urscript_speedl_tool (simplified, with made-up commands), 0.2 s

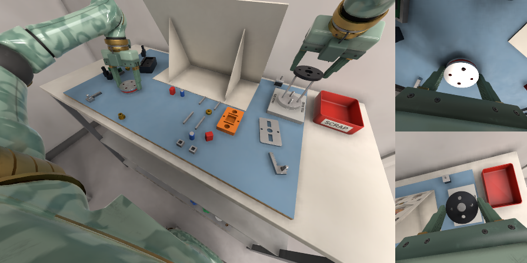R 317 183 366, 22 90 39, 87 0 -49, 73. L -273 299 469, -4 97 -24, 98 -1 -18, 74. Base. Head 30 52. Camera 328, 0 79 62, 100 0 0

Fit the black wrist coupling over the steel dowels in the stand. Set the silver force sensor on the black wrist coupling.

right: speedl(in_tool([-0.006, 0.002, 0.009, 0.00, 0.00, 0.00]), a=5)
right: rq_move(109)
left: speedl(in_tool([0.000, 0.000, 0.000, 0.00, 0.00, 0.00]), a=5)
left: rq_move(109)
set_base([0.000, 0.000, 0.00])
set_head([0.00, 0.00])
